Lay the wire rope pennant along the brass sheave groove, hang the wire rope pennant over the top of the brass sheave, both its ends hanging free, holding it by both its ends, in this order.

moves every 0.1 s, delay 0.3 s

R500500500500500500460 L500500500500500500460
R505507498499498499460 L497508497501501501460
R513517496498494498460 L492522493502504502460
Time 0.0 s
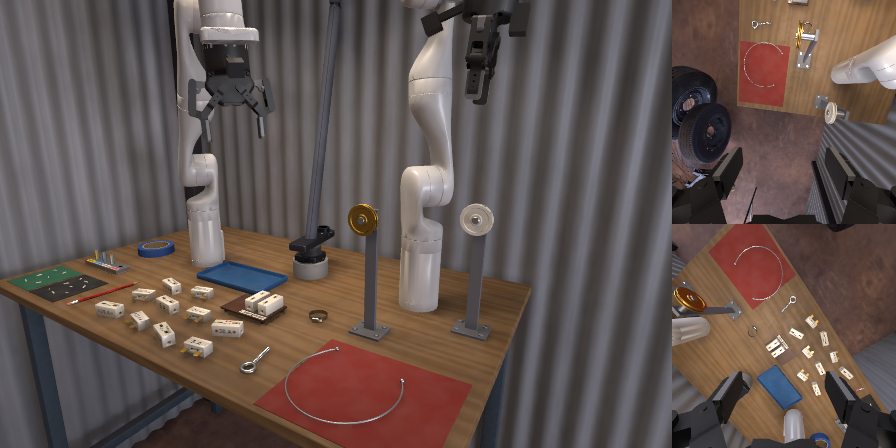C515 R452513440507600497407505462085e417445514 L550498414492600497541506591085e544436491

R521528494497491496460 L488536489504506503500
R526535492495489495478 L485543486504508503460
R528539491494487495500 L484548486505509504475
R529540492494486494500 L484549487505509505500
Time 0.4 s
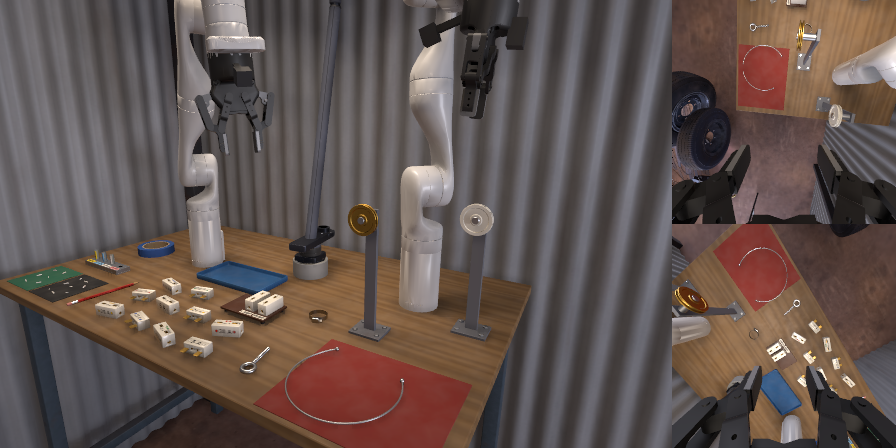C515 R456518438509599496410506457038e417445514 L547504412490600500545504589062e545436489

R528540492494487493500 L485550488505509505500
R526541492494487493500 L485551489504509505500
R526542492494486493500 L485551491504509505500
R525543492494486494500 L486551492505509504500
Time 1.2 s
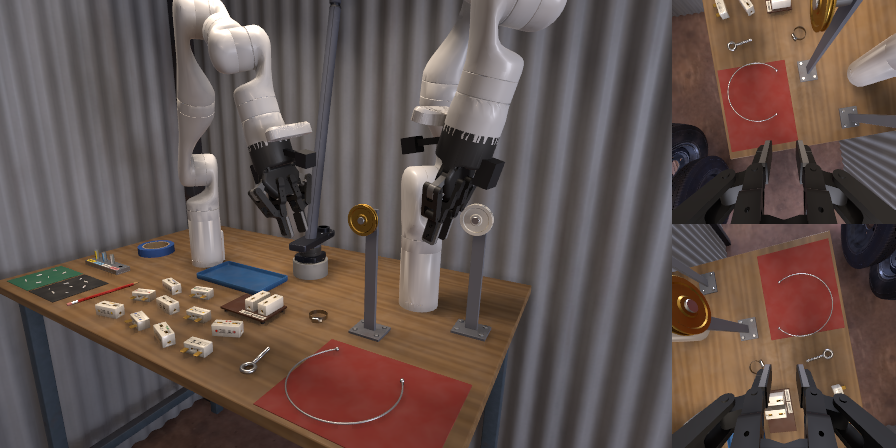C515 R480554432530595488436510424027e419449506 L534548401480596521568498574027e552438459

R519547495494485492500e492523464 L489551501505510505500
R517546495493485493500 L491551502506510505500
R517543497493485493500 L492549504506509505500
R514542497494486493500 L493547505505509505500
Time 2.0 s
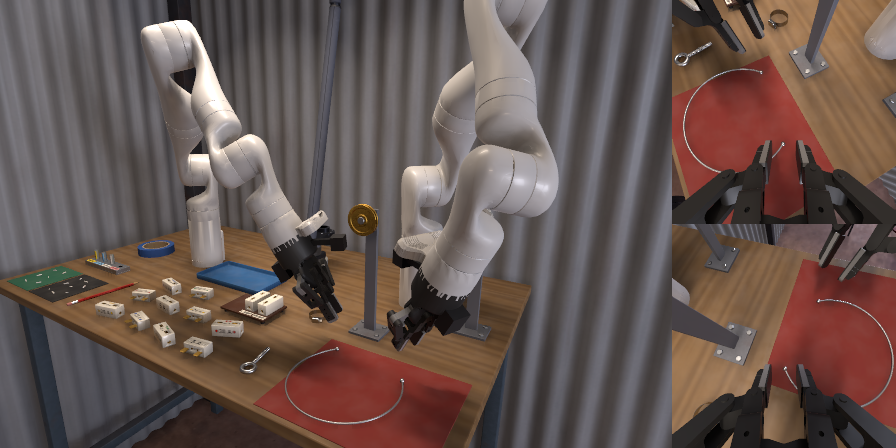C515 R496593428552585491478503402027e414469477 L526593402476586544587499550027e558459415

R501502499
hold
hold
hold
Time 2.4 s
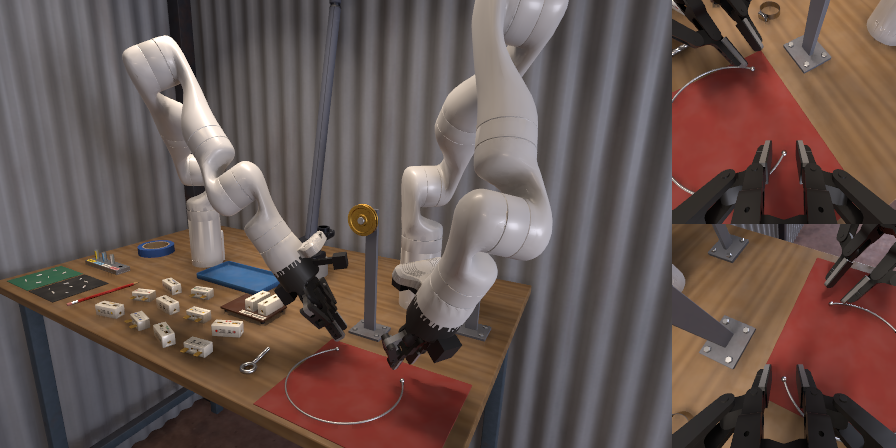C515 R498600428557582492486500401028e408479468 L525600404476584548589500545027e559467406

R500509501 L500509501
R500517501 L500517501
R499519502 L500518501
R500512499 L500512499
R500509500 L500509500
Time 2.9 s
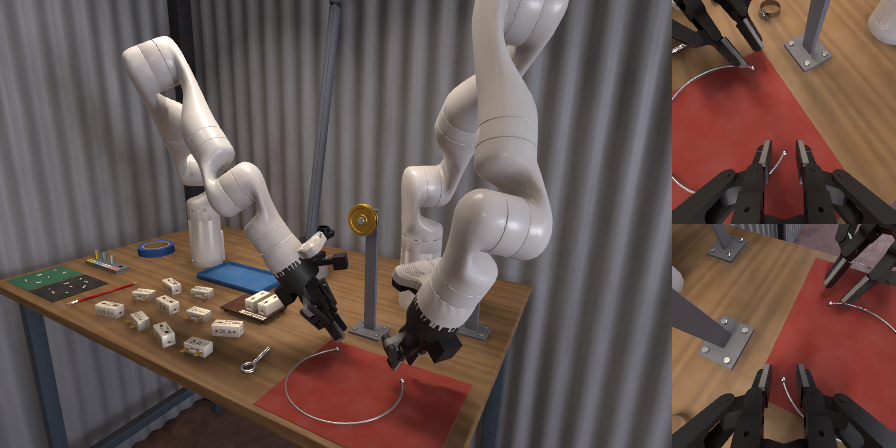C515 R498601427557582492486500401027e408480467 L525601404476585547589500545027e559468406

R500507501 L500506500
R500503500 L500503500
hold
hold
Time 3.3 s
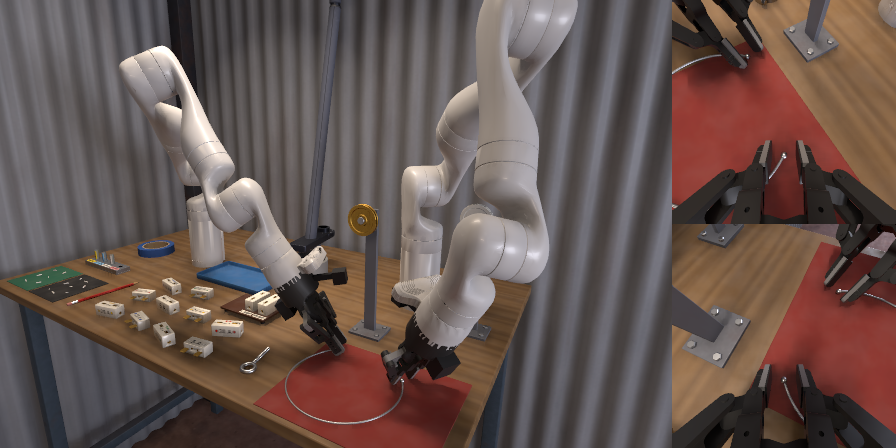C515 R498608428557582492486500401027e408485464 L525608404476584548589500545027e560472402

R500502500 L500502500
R500501500500500500490 L500501500500500500490
R500500500500500500490 L500501500500500500490
R500500500500500500490 L500501500499500500490
R500501500500500500477 L500501500500500500490
R500501501 L500501501500500500492
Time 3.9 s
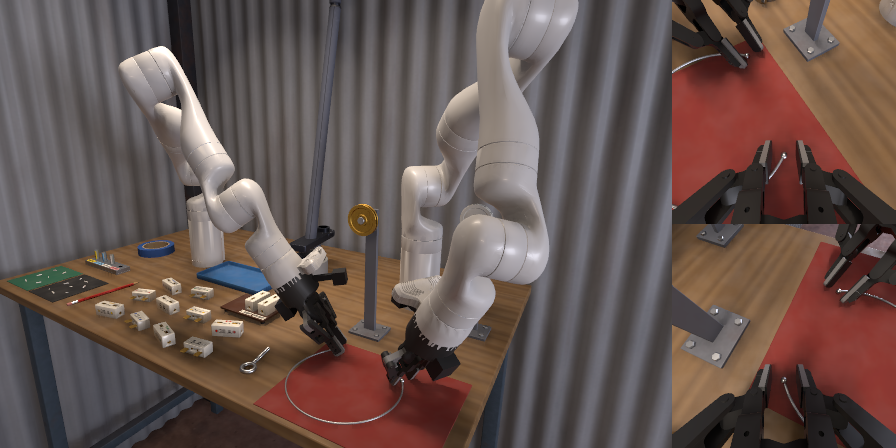C515 R498608428557582492486500401027e408485464 L525608404476584548589500545027e560472402

L499501500500500500493
L500501500500500500492
L499501500
hold
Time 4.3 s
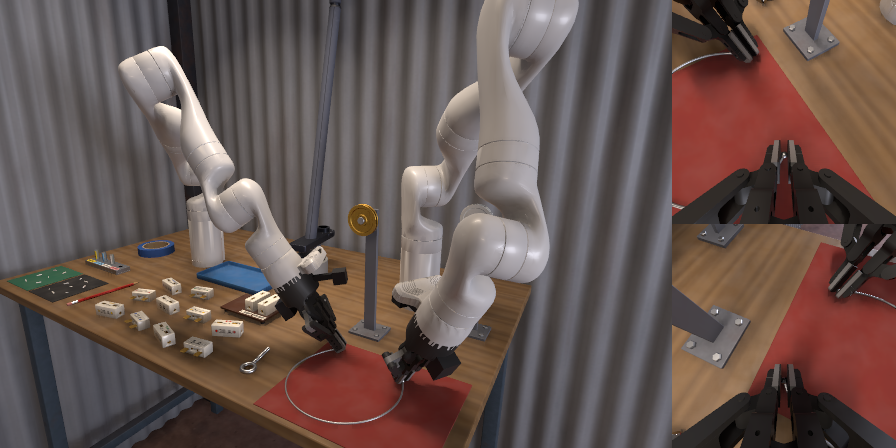C515 R498607428557582492486500401006e408484464 L525607404476585547589500545007e560472402

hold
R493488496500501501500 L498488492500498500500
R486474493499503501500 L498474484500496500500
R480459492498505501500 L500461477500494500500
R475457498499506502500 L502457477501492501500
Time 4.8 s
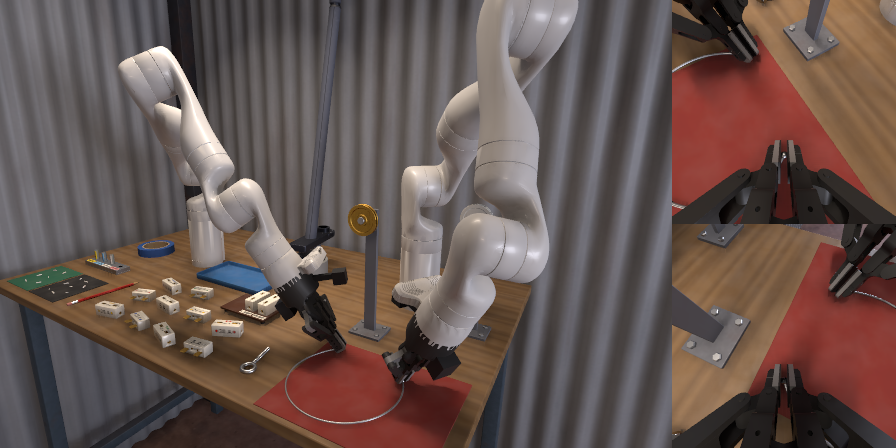C515 R498607428557582492486500401006e408485464 L525607404476585547589500545006e560472402

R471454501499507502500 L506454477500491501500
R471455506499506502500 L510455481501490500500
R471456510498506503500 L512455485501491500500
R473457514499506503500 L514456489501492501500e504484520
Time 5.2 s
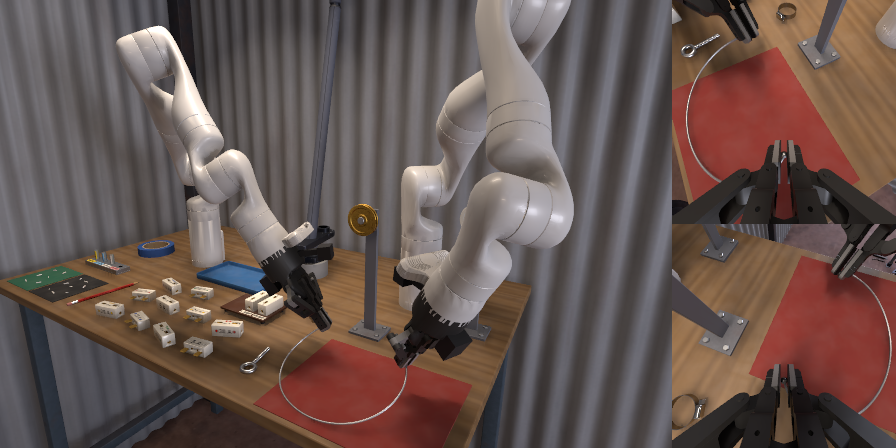C515 R490593425555583486479498402007e403471473 L525593395472585545585500553006e561465409

R473457517499507502500 L516457493500492501500
R472458519499507502500e497468555 L519458495501491500500
R473460522499506503500 L522459498501491500500
R474460525499506503500 L523460502501492500500
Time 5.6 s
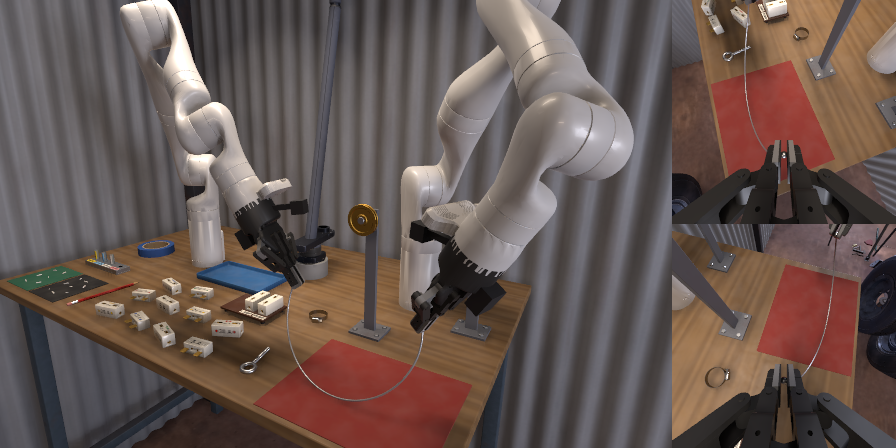C515 R477573430550584479470495405006e399454492 L530573389466584541577500564006e563458418

R476461528498507503500 L524460507500492501500
R478462529498507502500 L525461512500492501500
R484464533499506502500 L526462518501491500500
R490465537499506503500 L525464524501491500500
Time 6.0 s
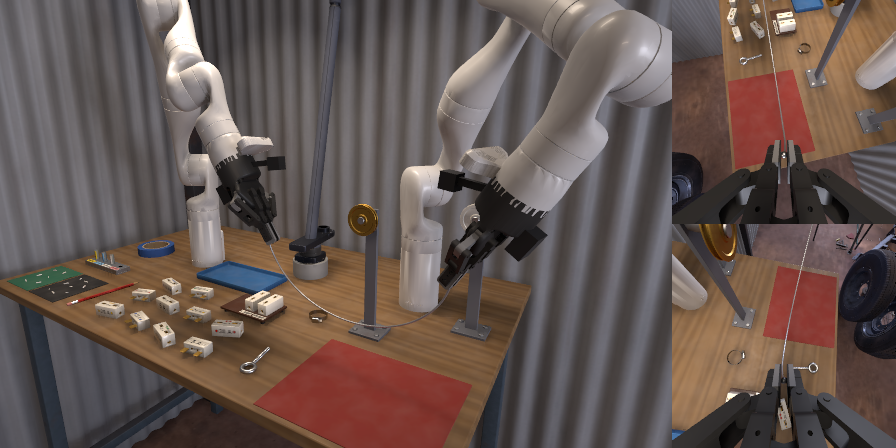C515 R465555439545585473460491409006e397442517 L538555388461584537568500573006e565452428

R500471539499505503500 L523471530501492500500
R507479538500504502500 L520479534501493501500
R512489533 L517488531
R512496525500501501500 L514495524
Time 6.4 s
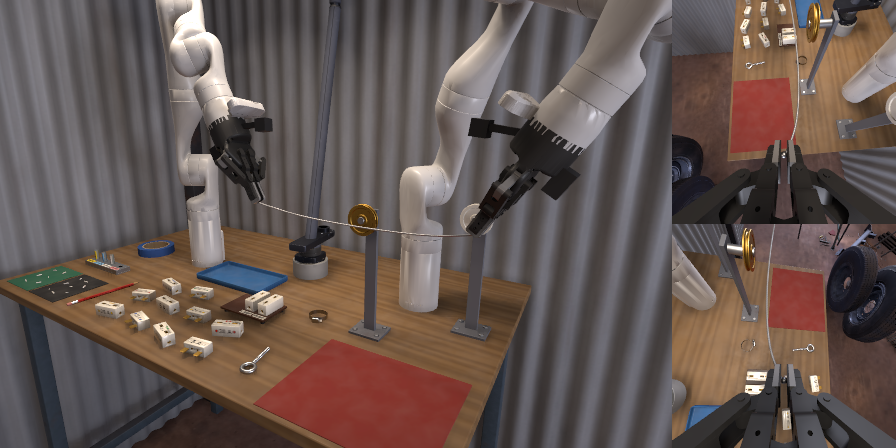C515 R457539454540585466452487413006e396436545 L549539395456584531558500582006e566445443

R507500514 L509500513
hold
hold
L501500499500500499500
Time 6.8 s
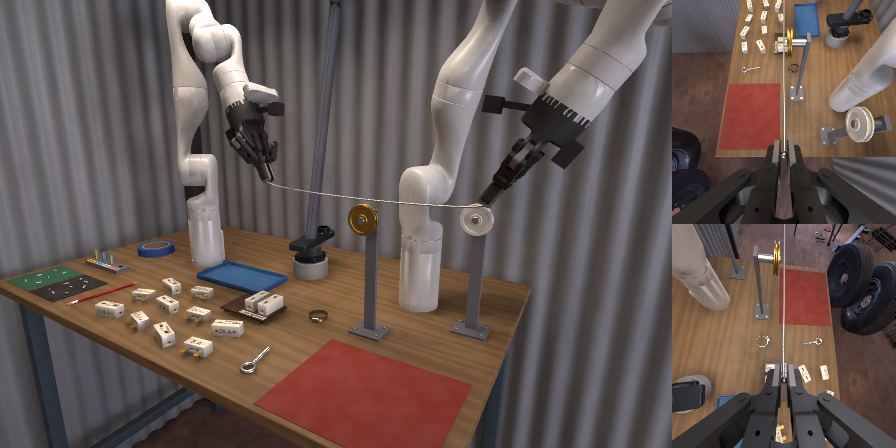C515 R461533466537586464448486415006e395436560 L556533407453584528552501585006e565441454

hold
hold
hold
hold
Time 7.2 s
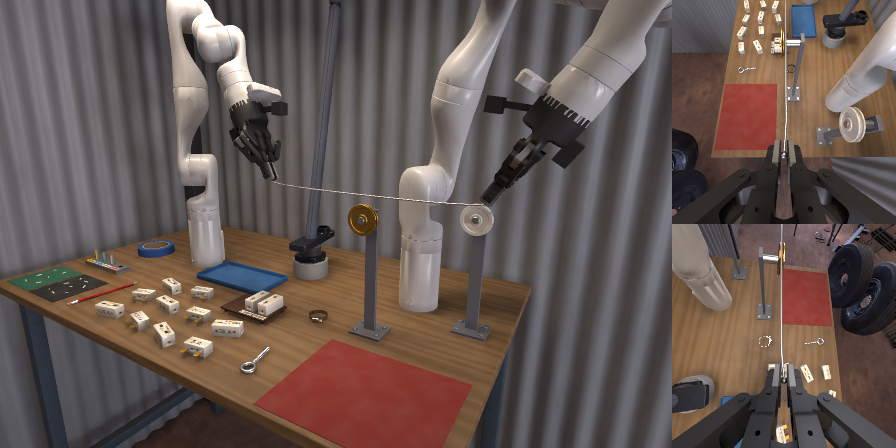C515 R462533469536586463448486416006e395436561 L557533410453584529553500585006e565441455

hold
hold
R499508500 L501508498
R498516500 L502516498500500501500
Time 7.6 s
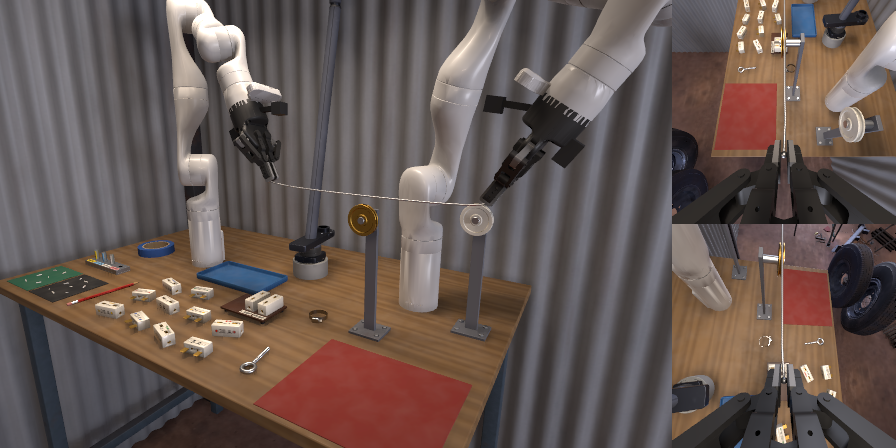C515 R462533469536586463448486416006e395436561 L557533410453584529553500585006e565440455

R498523500501500500500 L501523499
R500525500501501499500 L501526499
R501530500502502499500 L500529500499500499500
R502532499502503499500 L498532501499500498500
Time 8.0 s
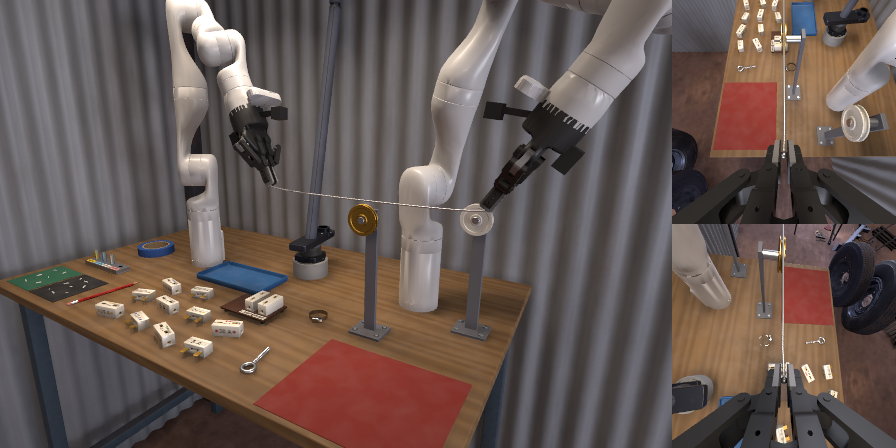C515 R462536469536586464448486416006e395436559 L557536410453583529553500585006e566441453

R504537497502503499500 L495537503
R508541495502503498500 L492540505
R512539492500503496500 L488537507501500501500
R514535491498503494500 L485533509502500503500
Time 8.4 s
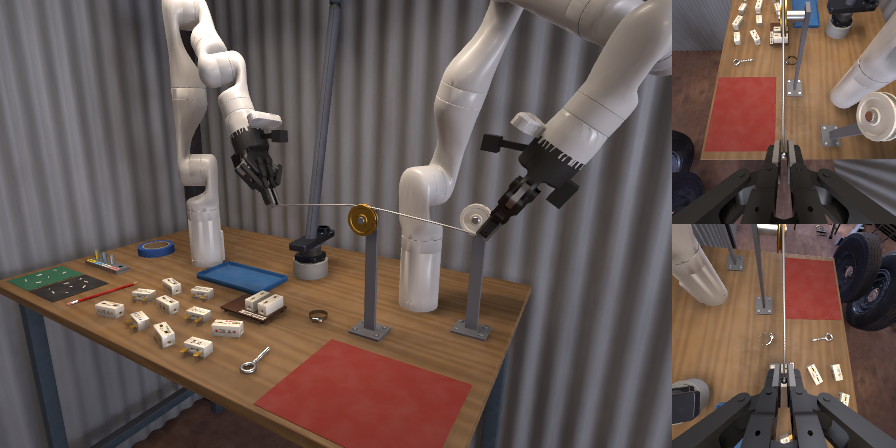C515 R463548468537586465446489417006e396436550 L557549410453583529553500585006e568443450

R515532490498502493500 L484530510502500505500
R517528489497501492500 L483527511503500506500
R518525488496501491500 L482524511504499506500
R519524488496500490500 L480522512504499507500
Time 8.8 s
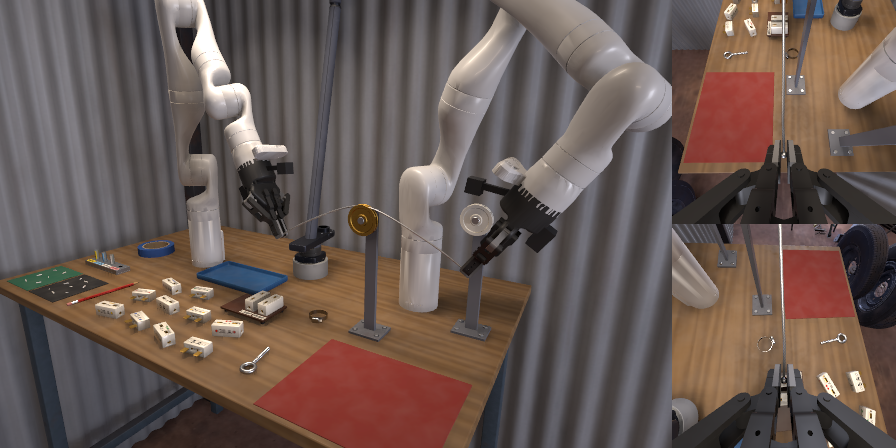C515 R467565465540584464442493419006e400438531 L552565413451582531553499585006e572446442

R523522486496499489500 L477521515504500507500
R528520482496499488500 L473520518505500508500e510517478
R531516480496499488500 L470514519505500509500e508516479
R532510479496498488500 L468508520505500509500
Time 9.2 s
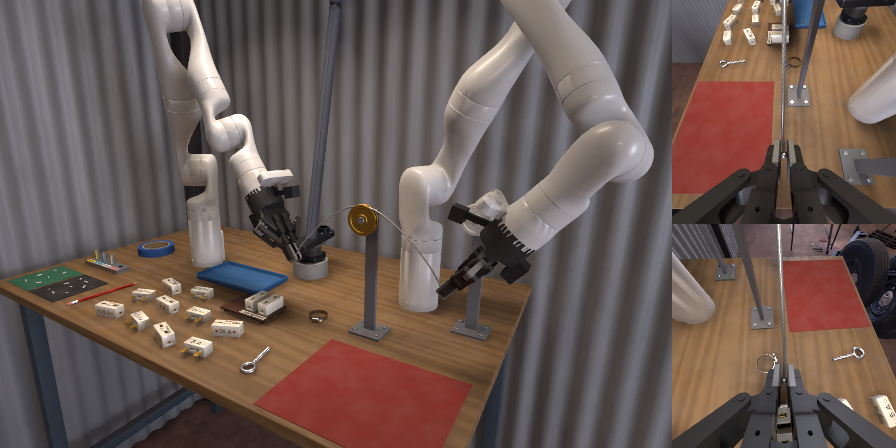C515 R475576460550577460440497420006e400446507 L543576418443574535553500585006e578452433

R528504481496498490500 L472504517504499506500
R522502485498498494500 L478502514502500504500
R514502490499499497500 L488500508
R506501495 L495500503500500501500
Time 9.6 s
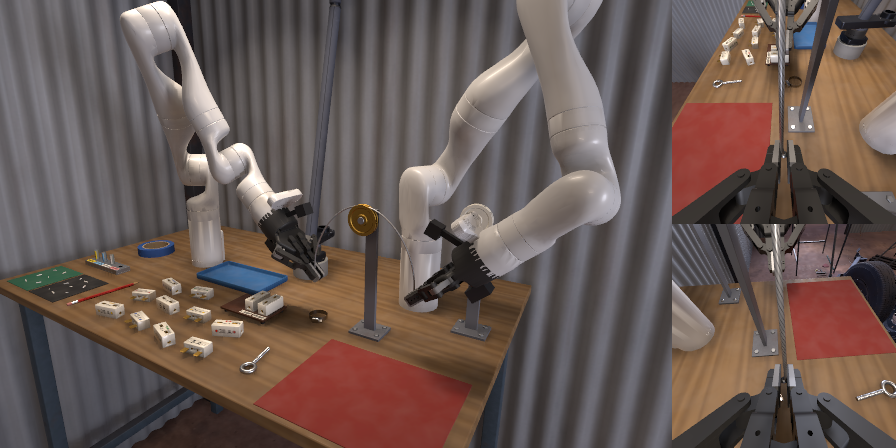C515 R487582453561567458442502419006e400461483 L532582425436565540553500585006e582459424

hold
hold
R500500500500500500532 L500500500500500500532
hold
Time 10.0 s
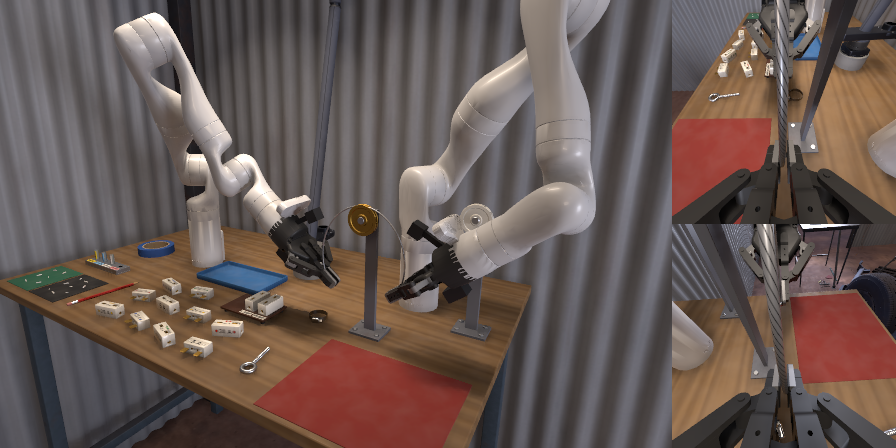C515 R495583448567561457444504417006e401467477 L524583430432560542553500585006e582461422

R498499501 L502500499
R490497505500500501500 L510498494
R481494510 L519495487499500499500
R473489511500499502500 L526490481499500498500
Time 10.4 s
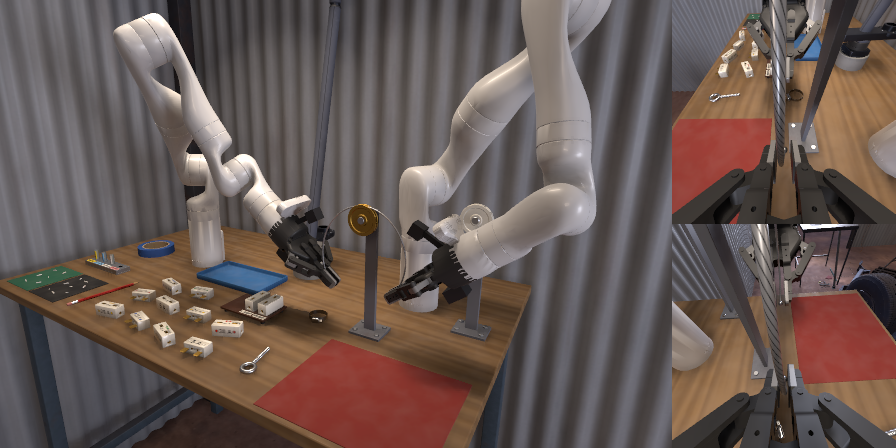C515 R495583448567561457444504417014e401467477 L524583430432560542553500585024e582461422

R468484511500498504500 L529486479499500497500
R466479507500498505500 L529483477498500496500
R468476505500497505500 L527480477498500496500
R471475501500497505500 L524480479498500496500
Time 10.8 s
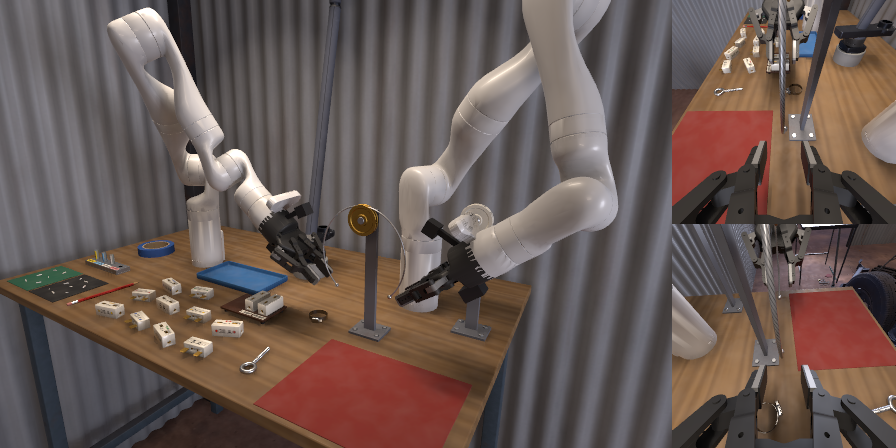C515 R487581451566562458444503417038e395463481 L531581425433562541553500585038e584460424

R476479499500498505500 L519482483498500497500
R486487498 L511489490
hold
hold
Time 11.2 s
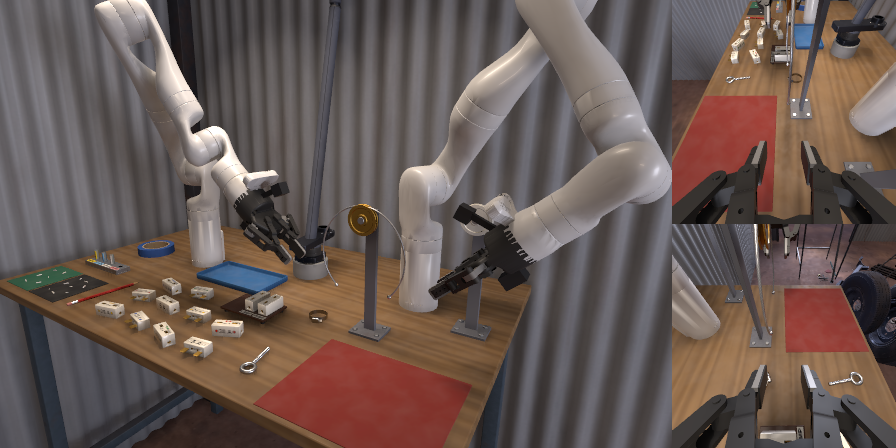C515 R473571454563567459447498415038e381452498 L543573415437567539552500585038e582456430

R500500499
hold
hold
hold
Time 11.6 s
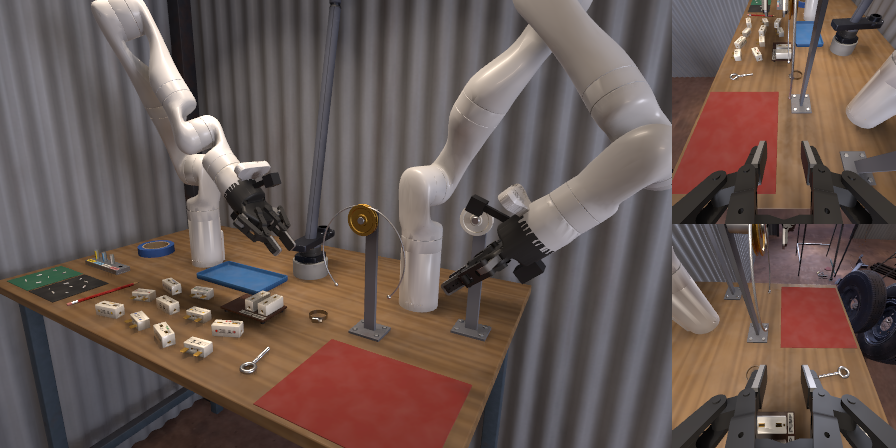C515 R470567453561568460447497415038e377450503 L546570413437568538553500585038e582455431

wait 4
R500500500500500501500
hold
hold
R500500500
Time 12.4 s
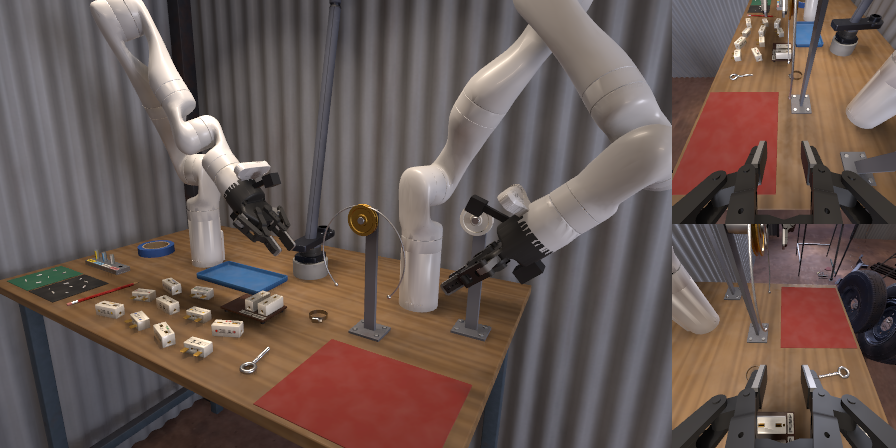C515 R469567453561568460448497415038e377450503 L546570413437568539553500585038e582455430

hold
hold
hold
hold
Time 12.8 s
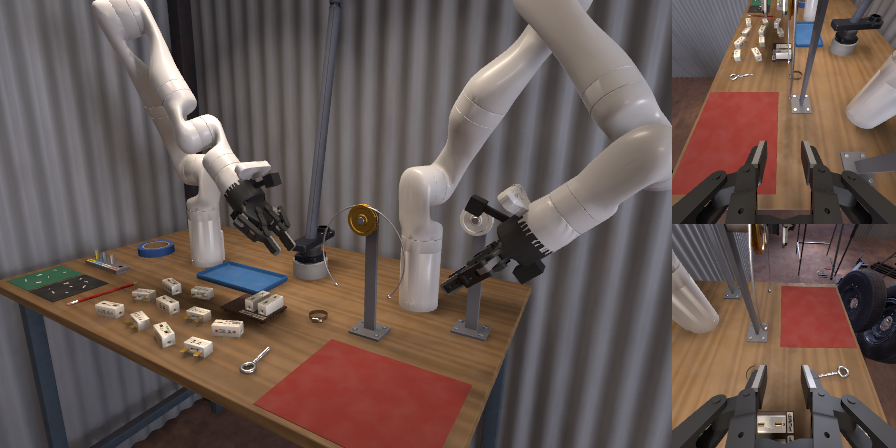C515 R469567453561569460448497415038e378449504 L546570413437568539553500585038e582455430

hold
hold
hold
hold
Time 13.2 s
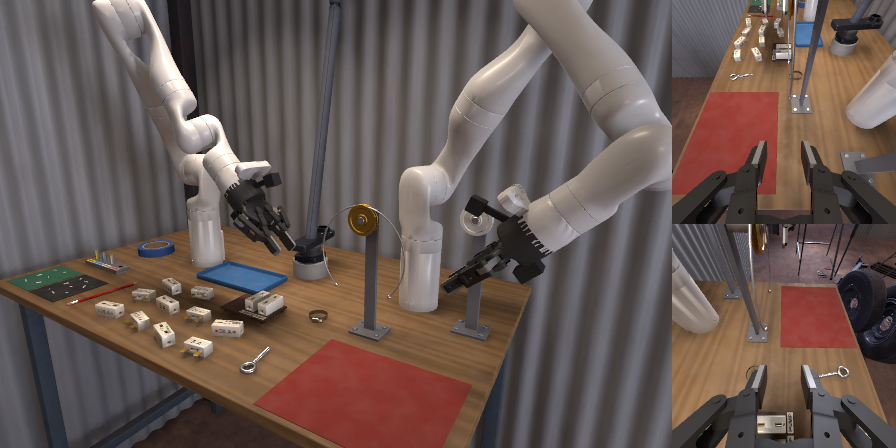C515 R470567453561569460448497415038e378449504 L546570413437568539553500585038e582455430

done
